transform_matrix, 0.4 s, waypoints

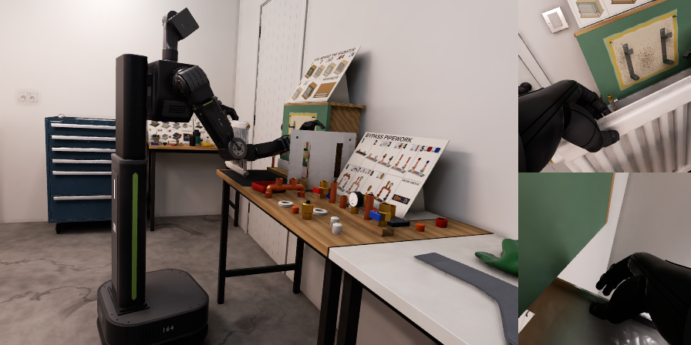R 605 -368 1036, 31 -95 -7, 2 -6 100, 19, tips 13 24 105, 20 56 105, 5 55 105, -8 34 56, -18 33 50. L 475 198 1039, 13 -44 -89, -95 21 -24, 17, tips 13 -24 104, 17 -55 105, 4 -54 105, -11 -53 102, -24 -53 92. Base. Camera -430 -1477 1078, 54 83 -16, 84 -54 7
right matrix: 0.950 0.017 0.311 0.605 0.312 -0.063 -0.948 -0.368 0.003 0.998 -0.065 1.036; gripper: 0.019; thumb: 0.013 0.024 0.105; index: 0.020 0.056 0.105; middle: 0.005 0.055 0.105; ring: -0.008 0.034 0.056; little: -0.018 0.033 0.050
left matrix: -0.289 -0.949 0.128 0.475 -0.872 0.206 -0.445 0.198 0.395 -0.240 -0.886 1.039; gripper: 0.017; thumb: 0.013 -0.024 0.104; index: 0.017 -0.055 0.105; middle: 0.004 -0.054 0.105; ring: -0.011 -0.053 0.102; little: -0.024 -0.053 0.092
base: 0.000 0.000 0.000

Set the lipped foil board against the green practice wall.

right matrix: 0.958 0.018 0.287 0.610 0.287 -0.065 -0.956 -0.377 0.001 0.998 -0.067 1.036; middle: 0.005 0.056 0.105
left matrix: -0.290 -0.948 0.133 0.475 -0.870 0.203 -0.449 0.199 0.398 -0.246 -0.884 1.042; gripper: 0.002; thumb: 0.015 -0.048 0.095; index: 0.018 -0.046 0.102; middle: 0.004 -0.048 0.102; ring: -0.011 -0.050 0.101; little: -0.023 -0.051 0.091
